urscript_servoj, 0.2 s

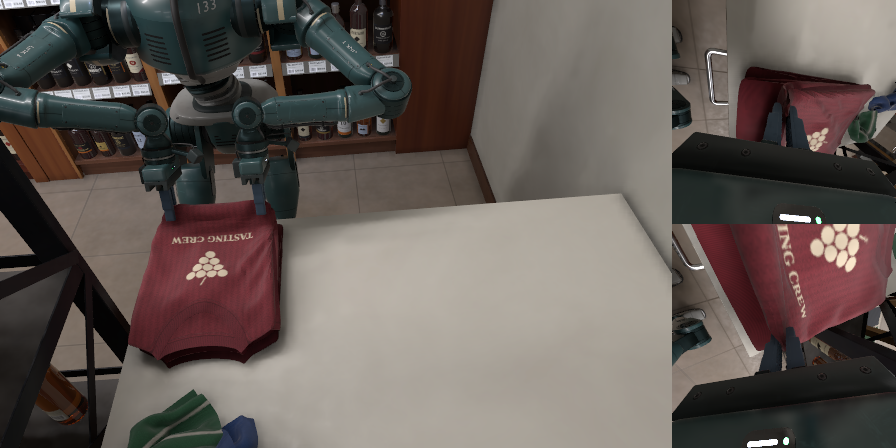R joints 93 25 -113 124 -124 77 17, 391 -67 904, 41 -2 -91, 91 0 41, 8. L joints 62 44 -82 130 -137 91 172, 395 133 904, 41 0 -91, 91 -1 41, 8. Torso joints 415. Base. Camera 1176 305 1678, -68 -1 -73, 5 100 -6
servoj([1.6194, 0.4424, -1.9692, 2.1721, -2.1722, 1.3519, 0.3050]) # right
rq_move(238) # right
servoj([1.0836, 0.7659, -1.4276, 2.2739, -2.3850, 1.5937, 3.0091]) # left
rq_move(237) # left
set_torso([0.415])
set_base([0.000, 0.000, 0.0000])

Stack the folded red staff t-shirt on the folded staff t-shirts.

servoj([1.5935, 0.4371, -1.9842, 2.1753, -2.1864, 1.3477, 0.3202]) # right
rq_move(243) # right
servoj([1.0274, 0.7647, -1.4120, 2.2762, -2.4107, 1.5981, 3.0119]) # left
rq_move(242) # left
set_torso([0.416])
set_base([0.000, 0.000, 0.0002])
